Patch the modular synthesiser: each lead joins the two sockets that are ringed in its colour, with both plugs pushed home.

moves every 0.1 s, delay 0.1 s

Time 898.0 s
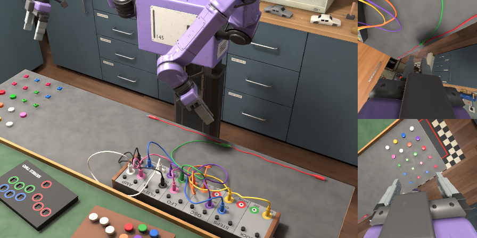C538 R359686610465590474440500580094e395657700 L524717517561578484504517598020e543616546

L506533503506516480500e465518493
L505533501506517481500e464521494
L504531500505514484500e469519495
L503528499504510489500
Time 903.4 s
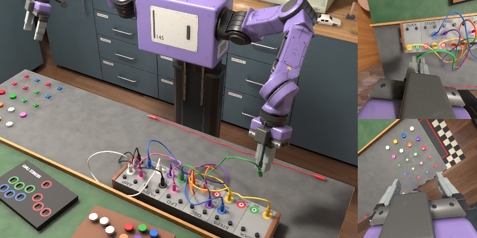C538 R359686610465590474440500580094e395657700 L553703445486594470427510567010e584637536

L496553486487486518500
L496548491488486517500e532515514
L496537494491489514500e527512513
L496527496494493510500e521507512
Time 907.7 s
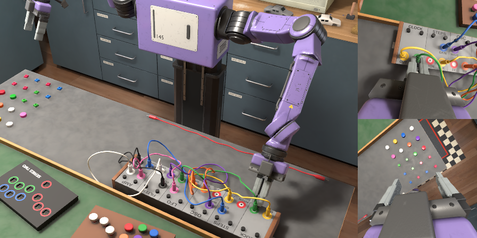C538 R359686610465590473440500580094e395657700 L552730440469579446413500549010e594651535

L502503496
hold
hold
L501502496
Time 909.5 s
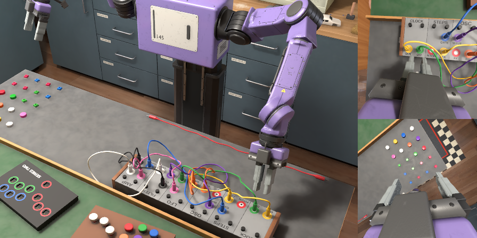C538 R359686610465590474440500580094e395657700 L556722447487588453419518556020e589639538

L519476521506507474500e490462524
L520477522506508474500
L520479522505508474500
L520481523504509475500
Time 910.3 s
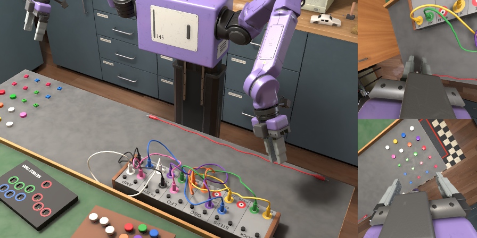C538 R359686610465590474440500580094e395657700 L569708462529587461450549571020e577620547

L525496523504512476500
L525499523505513477500
L525502522505513477500e476477525
L525505522506514478500e464477523
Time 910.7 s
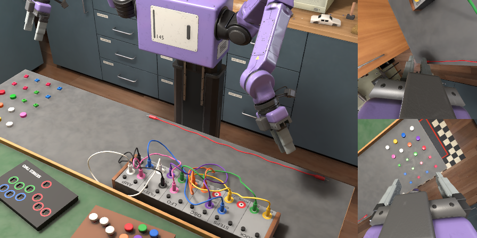C538 R359686610465590474440500580094e395657700 L577706470546579459474556579020e573615552

L525508521506515479500e453478520
L524511520507515480500e449484516
L524514519509515480500e451490510
L523518518510515481500e462496505
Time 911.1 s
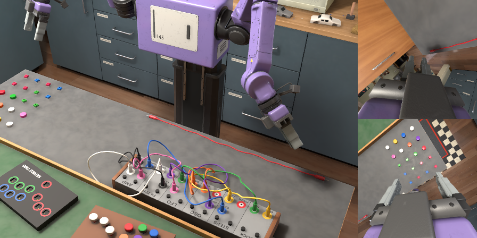C538 R359686610465590474440500580094e395657700 L585709477556570455501553585020e559610554

L522521515512515482500
L519525513513515482500
L517528510514515483500
L515530507515514483500
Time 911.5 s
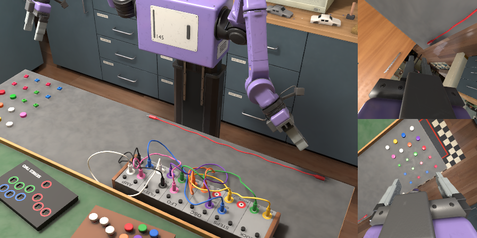C538 R359686610465590474440500580094e395657700 L592715483562564454525539589020e549611551

L513532504516513483500
L511534502517512483500
L508535500517511483500e492523476
L506533498515509485500
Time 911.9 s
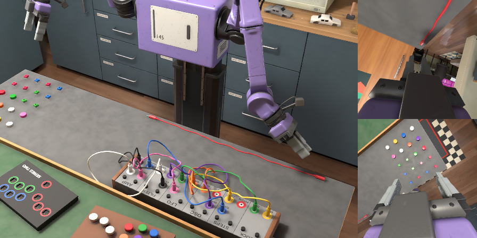C538 R359686610465590474440500580094e395657700 L597725485567560456543517589020e545618543

L505530497511506489500
L503522497
L501514498503501497500
hold
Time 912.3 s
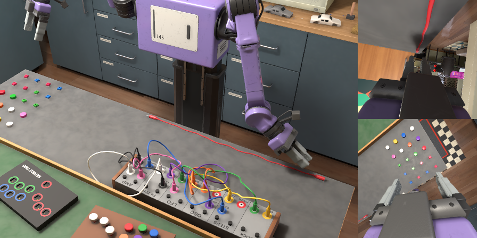C538 R359686610465590474440500580094e395657700 L598734485571557458550501586020e542627535

hold
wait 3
L500500497
hold
hold
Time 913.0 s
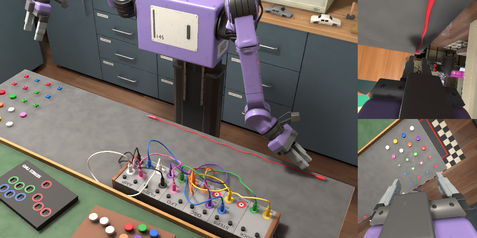C538 R359686610465590474440500580094e395657700 L598735485571557459550500586020e541628534

hold
hold
L513505489
L526509481500499501500
L531514478e527508491
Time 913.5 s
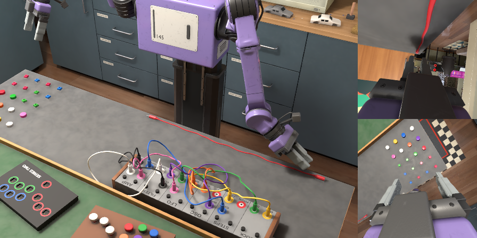C538 R359686610465590474440500580094e395657700 L600735484571557459550500586020e542628534

L527516481e525508492
L517517488e519507494
L508515493
L502511496
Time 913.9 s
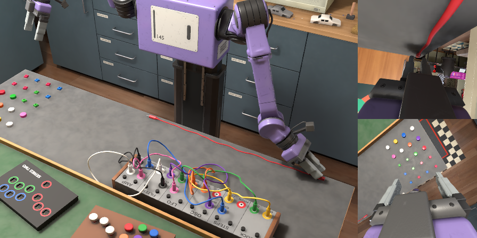C538 R359686610465590474440500580094e395657700 L609740479571558459549500587020e548634530

hold
hold
L500502498501500500480
hold
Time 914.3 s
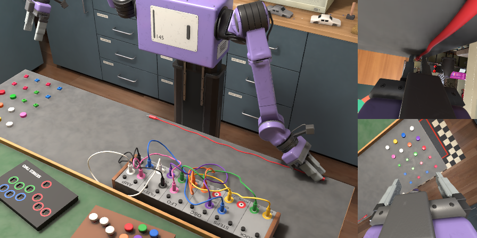C538 R359686610465590474440500580094e395657700 L609741479571557459549501587016e549636528

hold
hold
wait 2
L500493497499494505500
L500482497499488511500
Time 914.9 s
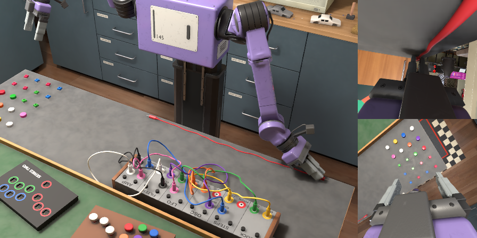C538 R359686610465590474440500580094e395657700 L609741479571558460549500587010e549636528

L498467496498483516500e520458529
L494457496498481518500e532452537
L490452494499481519500e542454542
L485452491499481519500e545461543
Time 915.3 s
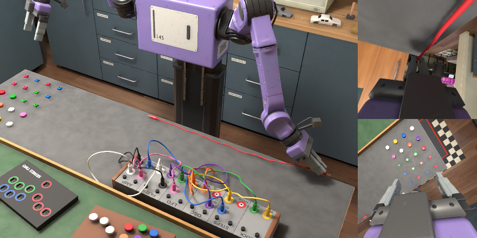C538 R359686610465590474440500580094e395657700 L608733478568567469535508593010e553627534

L480455488500482520500
L475457486500482520500
L470460484499483520500
L467463482499483520500
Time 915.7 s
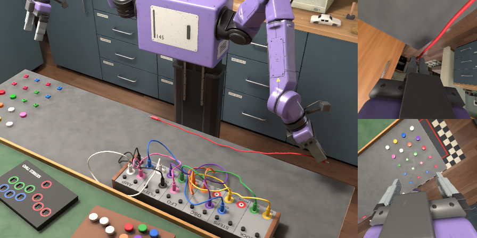C538 R359686610465590474440500580094e395657700 L603718475557580481513514598010e566619544

L463467480498484521500
L461471478498484521500
L458474476497484521500
L457478475496484521500
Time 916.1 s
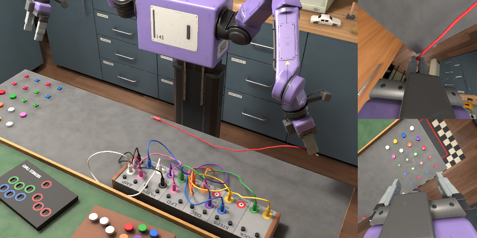C538 R359686610465590474440500580094e395657700 L592706470540591488491517598010e571618546

L455480475495485521500
L454483474494485521500
L453486474494485521500e510501504
L453489473493485521500
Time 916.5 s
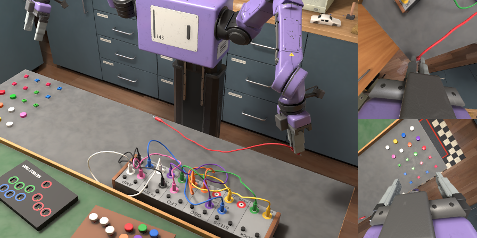C538 R359686610465590474440500580094e395657700 L578699463521597489470517594010e571620544

L452494472493485521500
L451500472492484521500
L451508472491484520500
L453517473491484519500
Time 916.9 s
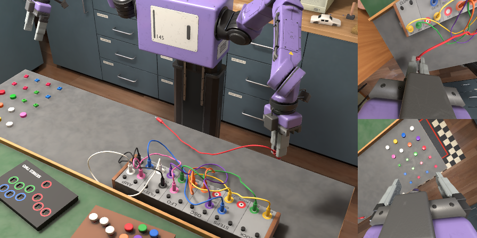C538 R359686610465590474440500580094e395657700 L563696455500599483451515586010e571623541

L459528476490484518500
L465537479490483518500
L473546484490482518500
L479550488490482518500
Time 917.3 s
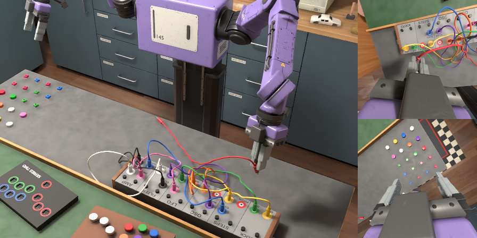C538 R359686610465590474440500580094e395657700 L549703447485595471434512574010e570626538

L486550492490482517500
L491546494490482516500
L495537496492485513500
L498527498494489509500
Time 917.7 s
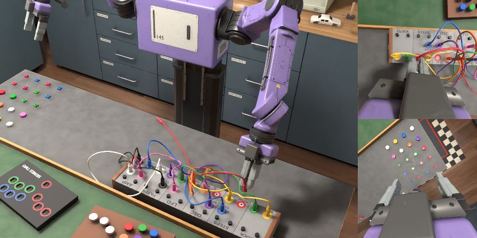C538 R359686610465590474440500580094e395657700 L544718445474587457419504558010e572630535

L499517499497494505500
L500509499498497502500
hold
hold
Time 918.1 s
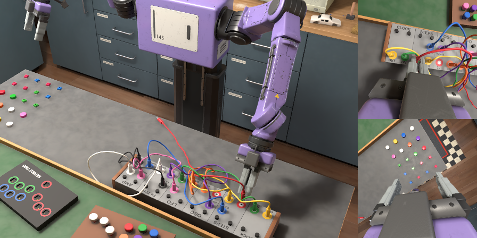C538 R359686610465590474440500580094e395657700 L543725445472582450413500549010e575633534

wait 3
L499502497
L499503497
hold
L499503497
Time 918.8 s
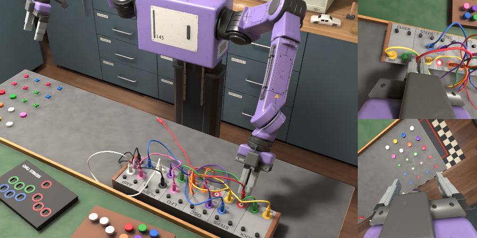C538 R359686610465590474440500580094e395657700 L543725445472582450413500549010e575632534

hold
hold
hold
hold
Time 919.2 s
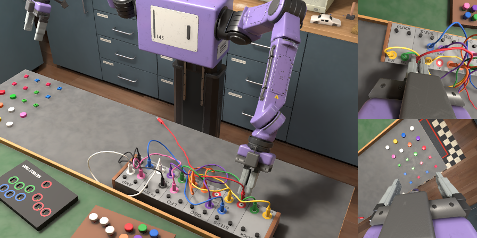C538 R359686610465590474440500580094e395657700 L543725445472582450413500549010e574633534

L500500497
L500498498501500500500
L502496498
L504495499
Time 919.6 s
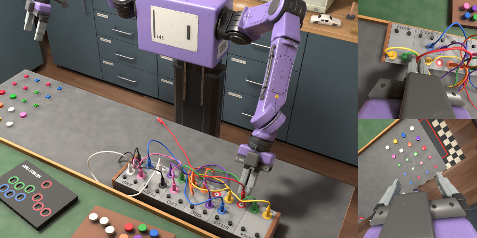C538 R359686610465590474440500580094e395657700 L543724445472582450413500549010e574633534

L507497500
L508501500
L506506499
L503510498
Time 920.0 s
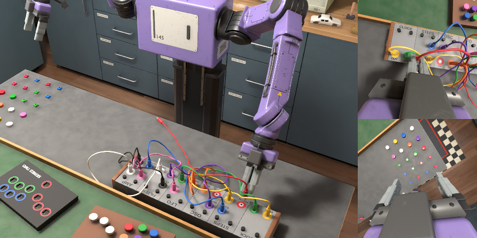C538 R359686610465590474440500580094e395657700 L545723445472582450413500549010e576632535

L501510498
L499508497
L496505497
L493503496
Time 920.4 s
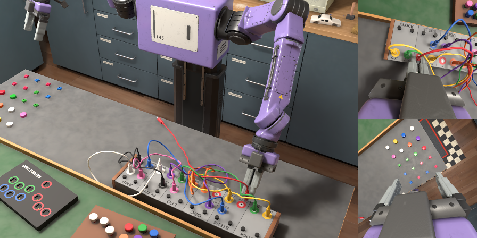C538 R359686610465590474440500580094e395657700 L546726445472582450413500549010e577633535

L491502496
L491502495
L493502496
hold
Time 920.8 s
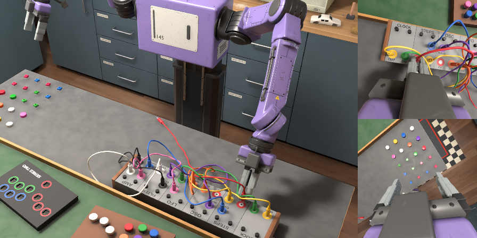C538 R359686610465590474440500580094e395657700 L543726445472582450413500549010e575633534

hold
hold
hold
hold
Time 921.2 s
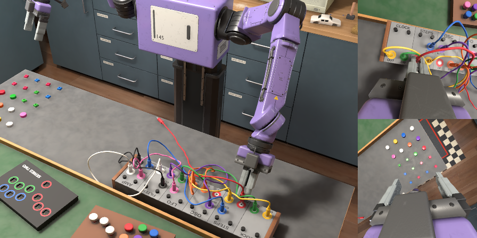C538 R359686610465590474440500580094e395657700 L543726445472582450413500549010e574633534

hold
L500501497500501500500
L500503497
L500505497
L499507497
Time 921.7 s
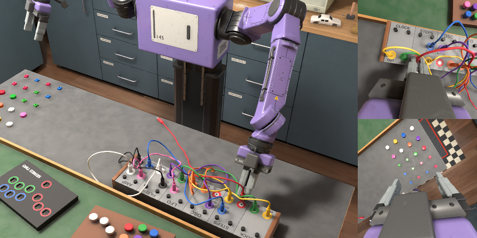C538 R359686610465590474440500580094e395657700 L543726445471582450413500550010e575633534

L499508498
L499509498
L500509498
L500510498
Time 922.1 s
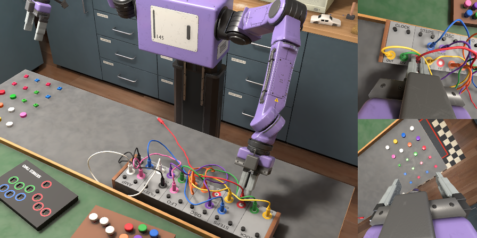C538 R359686610465590474440500580094e395657700 L543727444471582450413500550010e575634533

L501511498
L501512499
L501513499
L502515499
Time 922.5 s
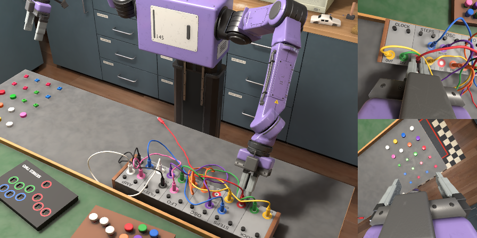C538 R359686610465590474440500580094e395657700 L543729444471581449413500550010e575635533

L502516499
L502517499502500499500
L503517499
L503519499
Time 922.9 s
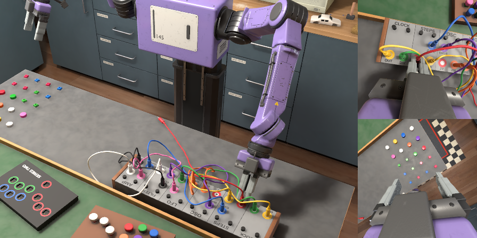C538 R359686610465590474440500580094e395657700 L543730444470581449413500550010e576637532

L503522499
L503524500
L504526500
L504529500
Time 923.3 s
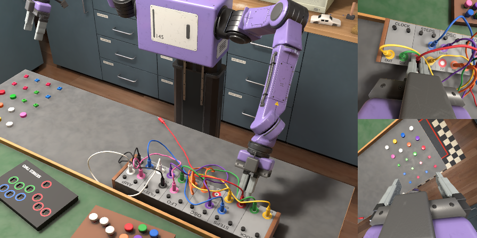C538 R359686611465590473440501580094e395657700 L543730445470579447413500549010e577637532

L505531500
R501501492 L500506494501500500500
hold
hold
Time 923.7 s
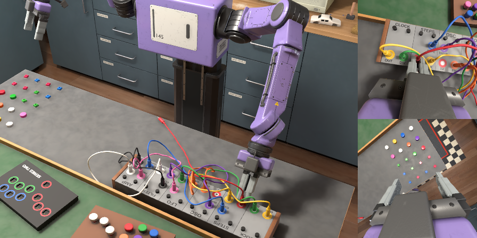C538 R358687611465590473440501580094e395657700 L543730445470578446413501549010e578638532

hold
R499500498
hold
hold
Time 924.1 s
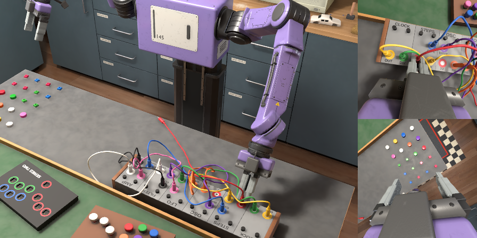C538 R359687610465590474440500580094e395657700 L543730444469579447413500550010e578637533

L500504496
L500502498
hold
hold
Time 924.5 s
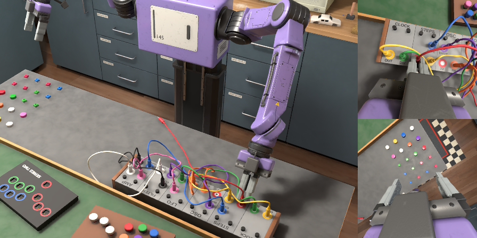C538 R359687610465590474440500580094e395657700 L543730444470579447413500549010e577637533

hold
L500502498500500500510
hold
hold
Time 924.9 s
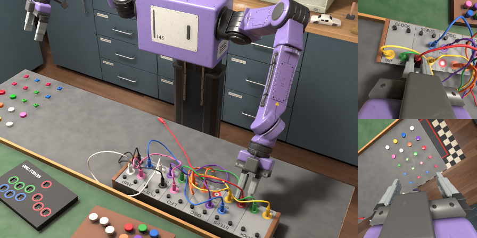C538 R359687610465590474440500580094e395657700 L543730444470579447413500549020e577636533

L501496502505497500500
L503488508512494500500
L505477518519491500500
L505468528522489501500
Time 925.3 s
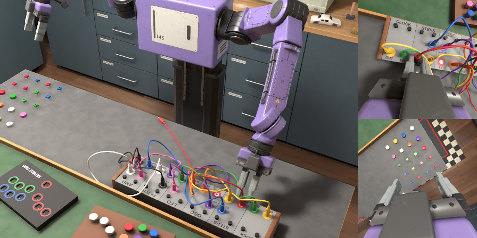C538 R359686610465590474440500580094e395657700 L544728446471582451411496546020e576634534

L503463539523488501500
L498462547524488501500
L492466554524488501500
L485471557524488501500
